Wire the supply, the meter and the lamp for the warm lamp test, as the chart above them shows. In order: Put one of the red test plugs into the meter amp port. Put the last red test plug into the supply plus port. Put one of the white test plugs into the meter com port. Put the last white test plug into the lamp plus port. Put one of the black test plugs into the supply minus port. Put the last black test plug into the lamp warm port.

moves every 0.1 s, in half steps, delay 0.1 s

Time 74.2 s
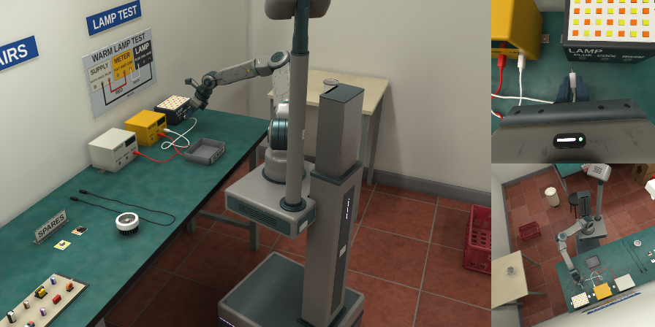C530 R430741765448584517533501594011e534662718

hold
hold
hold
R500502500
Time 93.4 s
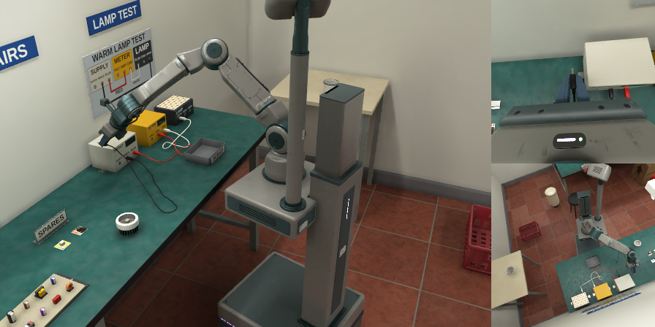C530 R362714657440576526540500591011e471633667

R556502598e559480545
R556502598
R556502598
R554502597
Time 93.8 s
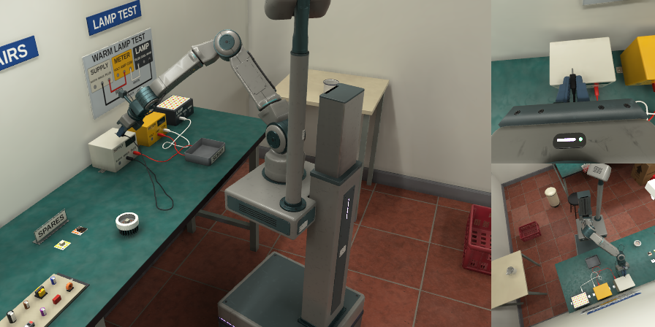C530 R375715677440576527541500591011e483628675

R554502597
R556502598
R556502598
R556502598e555502539
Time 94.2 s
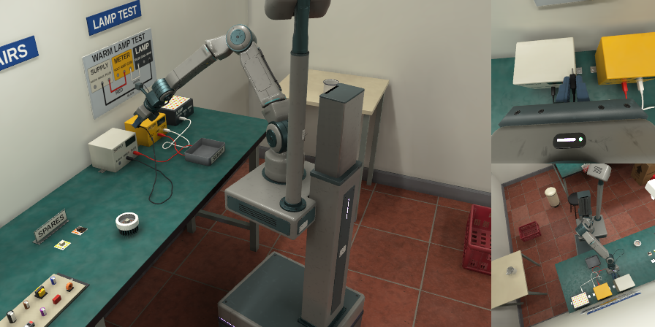C530 R387715698441576527541500591011e495625682

R556502598e556508542
R556502598e558512542
R554500597499500502500e560518543
R556500598e563524547
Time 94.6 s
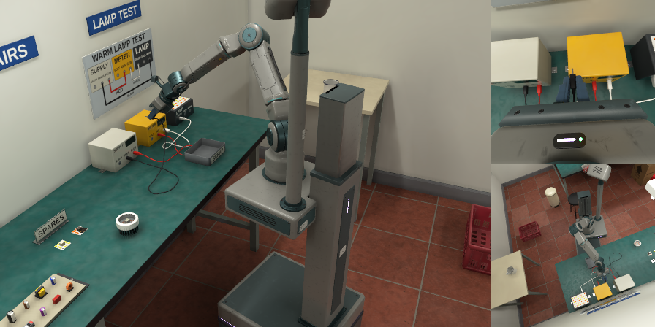C530 R397716716441576527541500591011e507626690

R556502598e564532549
R556502598e565540552
R555502600502502501500e566546550
R557502601e565550547
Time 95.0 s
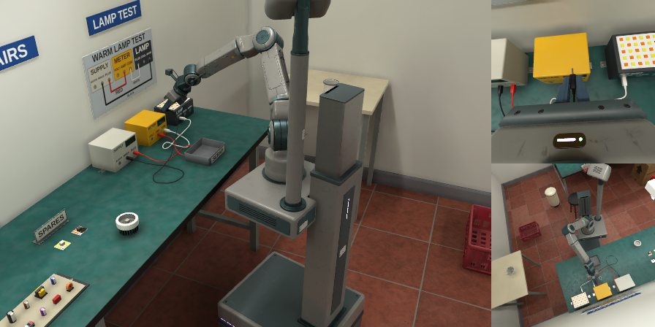C530 R411716738441576526541500591011e520633700

R556502598e562556544
R556502598e557558540
R556506598e550560537
R552516596
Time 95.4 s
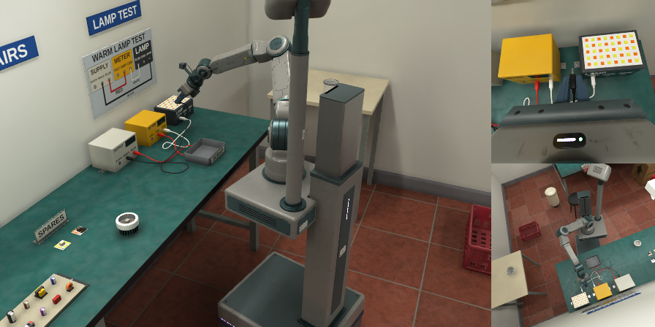C530 R421717756441576527542500591011e533645710

R549530593
R543550586
R538568579
R531582570
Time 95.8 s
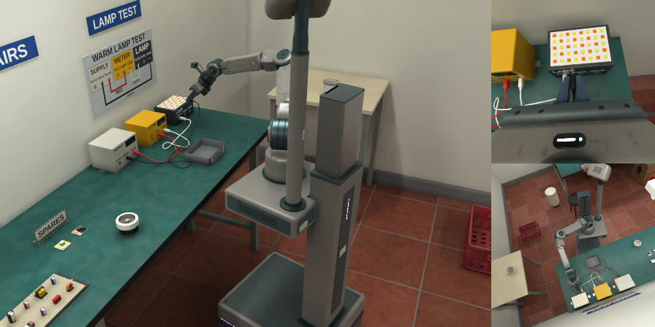C530 R433725778441576527541500591011e540659717

R526588561
R519578547502502501500
R514560534
R507532518
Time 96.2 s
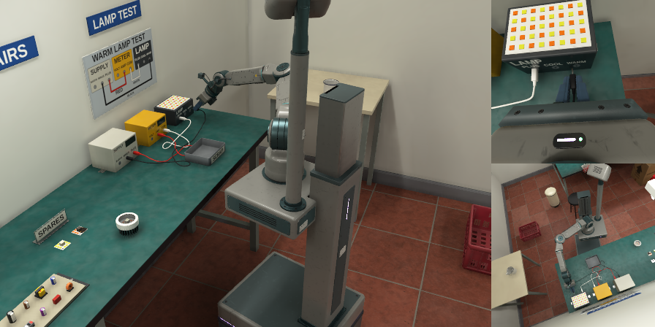C530 R438742789441576527542500591011e541675722

hold
hold
R500498500
hold
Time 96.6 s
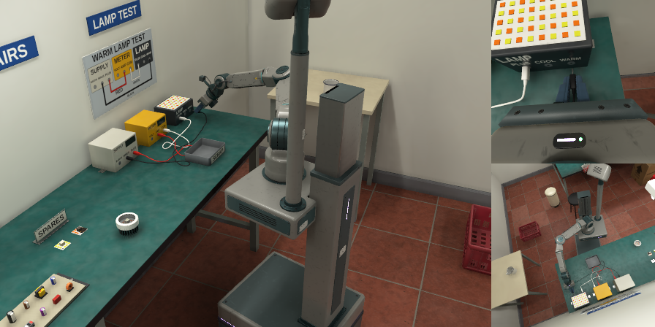C530 R439744791441576528542500591011e540679722

R496500500
R491500501
R488500502
R488500503
R488500503
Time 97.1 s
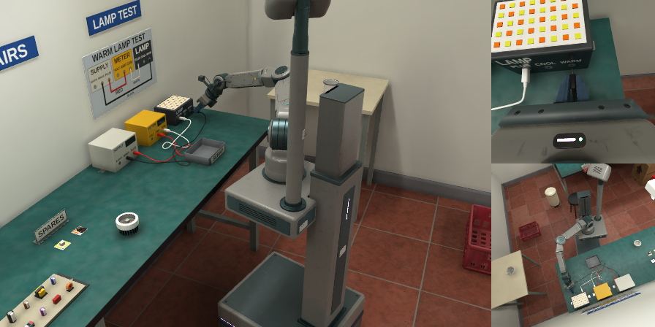C530 R437744791441576528542500591011e539679723

R489500504
R489500504
R489500504
R487500505
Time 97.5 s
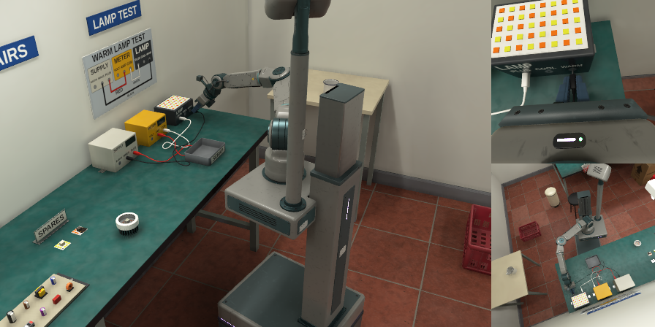C530 R435745792441576528542500591011e536680723

R487500505
R487500505
R484500506
R482500507499500502500
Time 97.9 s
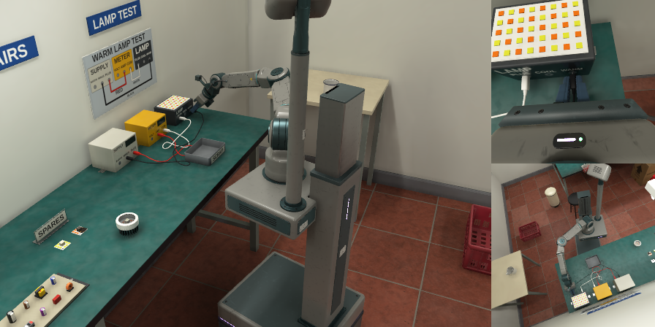C530 R434744793441576527542500591011e534681723

R481500509
R479500508
R476500511
R471502511
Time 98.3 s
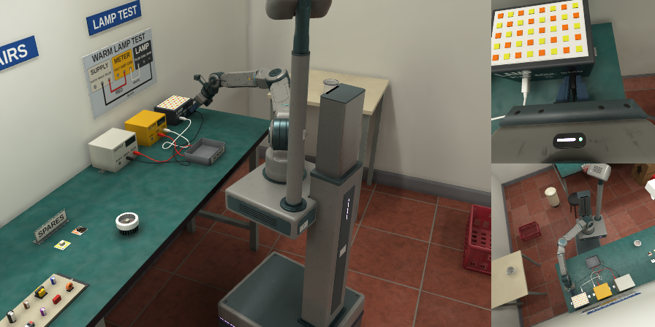C530 R433744793442577526542501591011e532682723

R497502501503500503500 B500500500
hold
hold
hold
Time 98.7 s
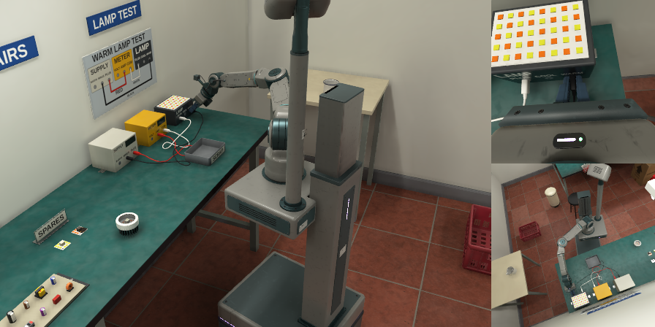C530 R432745794441576527542501591011e533682723

hold
R500500500
R501500498502500501500
R503500497
hold
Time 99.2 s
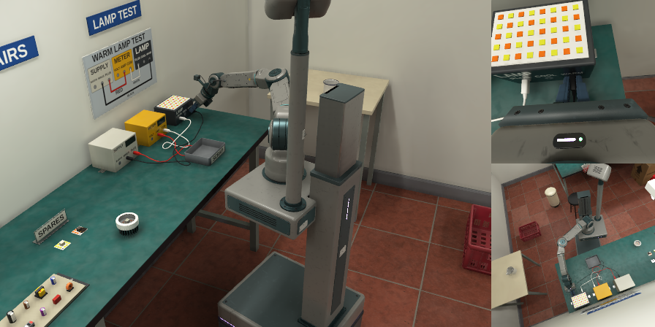C530 R432745794441576527542500591011e533682723

hold
R500498500500500500500
hold
hold
hold
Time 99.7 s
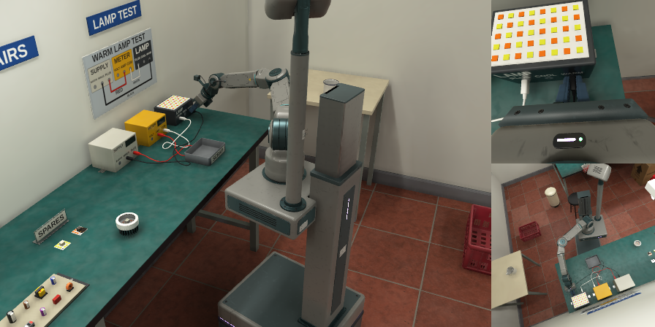C530 R432745794441576528542500591011e533681723

R503498499500500500515
hold
R503498499
R514484493
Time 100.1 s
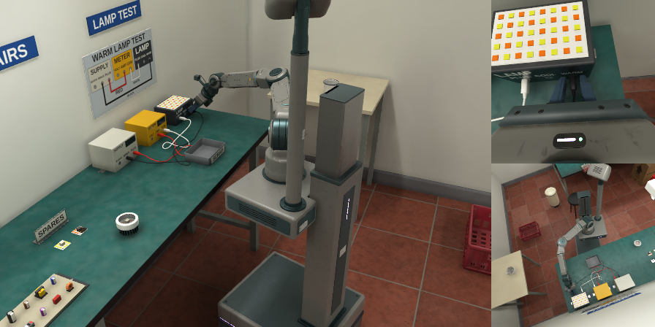C530 R432744794441576528542500591026e533681723

R531460483
R550442476
R558438473500498500540
R562438472498498499540
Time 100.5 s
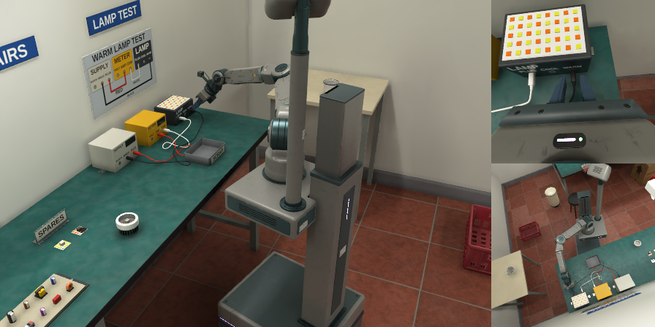C530 R438737791441576528542500591026e541675722

R563440470498498499529
R555452474
R541466481
R524482491500500500500
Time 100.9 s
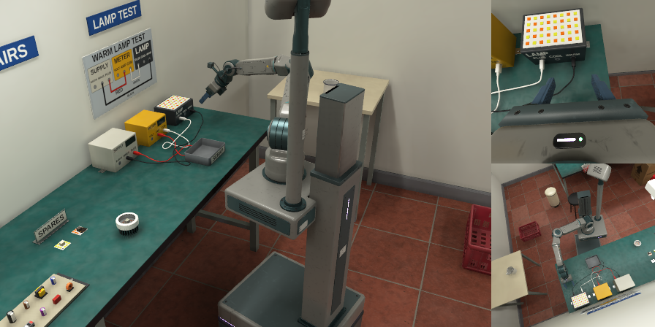C530 R451725785441576527542500591070e554665717

R509492495
hold
hold
hold
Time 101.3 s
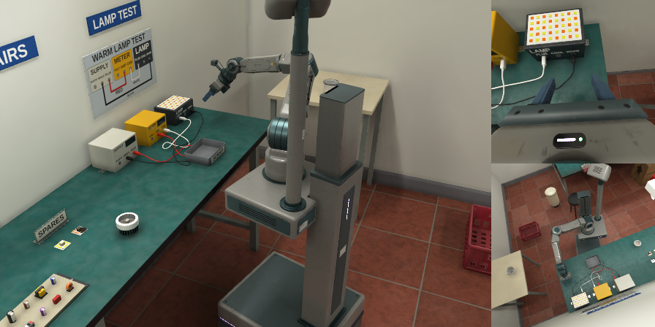C530 R454723783441576527542500591070e557663715

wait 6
R502500501
hold
hold
hold
hold
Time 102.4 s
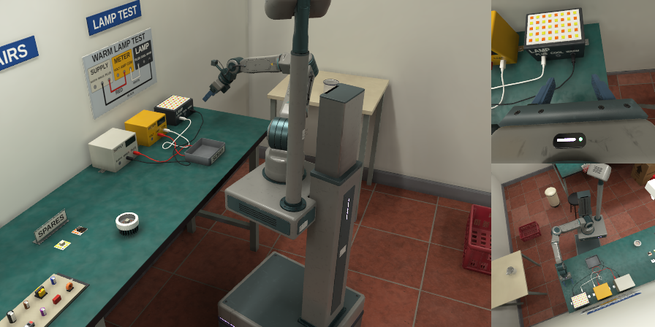C530 R454723783441576527542500591070e558663715

hold
hold
hold
hold
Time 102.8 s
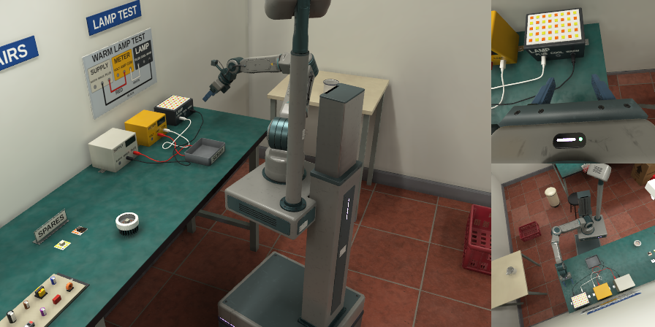C530 R454723783441576527542500591070e558663715

done
